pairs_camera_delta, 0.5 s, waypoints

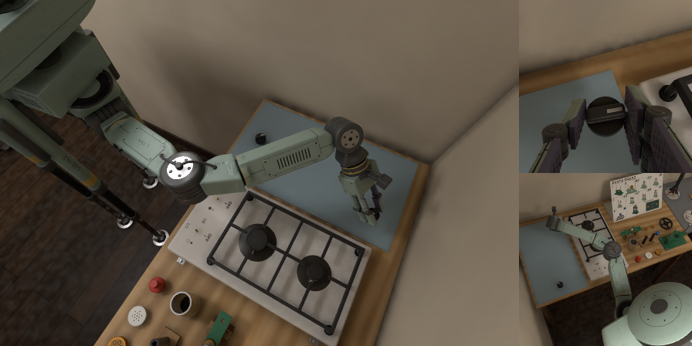R 299 101 758, 45 77 46, -73 61 -30, 36. Base. Camera 835, -2 -45 -89

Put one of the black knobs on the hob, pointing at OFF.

position x=-142 y=-24 z=-2 rotation rx=-0.3 ry=-15.5 rz=-30.2 grip=-8 | base forward=+0 left=+0 turn_left=+0.0
